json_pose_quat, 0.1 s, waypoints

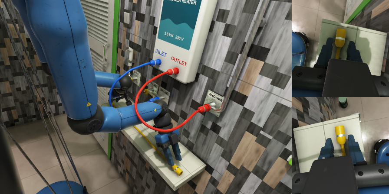R 460 -309 50, 8 -57 -82, -100 -2 -8, 34. L 449 208 50, 6 58 -81, 100 2 9, 34. Base. Camera -14 -624 627, 57 67 -49, 80 -58 13
{"right": {"position": [0.460, -0.309, 0.050], "rotation": [0.180, 0.672, -0.676, 0.242], "gripper": 0.034}, "left": {"position": [0.449, 0.208, 0.050], "rotation": [0.186, -0.658, -0.688, -0.242], "gripper": 0.034}, "base": [0.000, 0.000, 0.000]}

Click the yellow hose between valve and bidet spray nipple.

{"right": {"position": [0.460, -0.312, 0.049], "rotation": [0.180, 0.673, -0.676, 0.242]}, "left": {"position": [0.450, 0.212, 0.049], "rotation": [0.182, -0.663, -0.685, -0.241]}, "base": [0.001, 0.000, 0.001]}
